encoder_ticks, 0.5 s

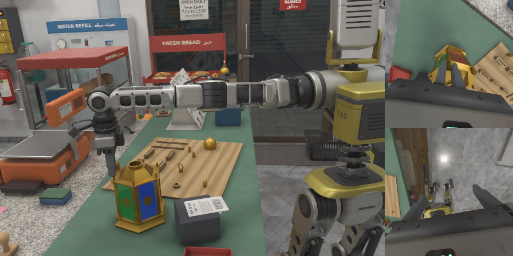R joints 154 37 -126 90 -43 101 -139, 388 -217 416, 0 0 -100, 0 -100 0, 110. L joints 69 118 -83 36 -75 92 6, -43 780 187, 1 0 -100, 100 -4 1, 13. Torso joints 464. Base. Camera -899 686 603, 93 -16 -34, -18 -98 -5
3803,2473,618,3068,1557,3199,466,110,2839,3396,1105,2454,1194,3090,2114,13,464,0,0,2048

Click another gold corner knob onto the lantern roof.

3803,2473,618,3068,1557,3199,466,110,2861,3397,1076,2464,1195,3074,2117,0,464,0,0,2048
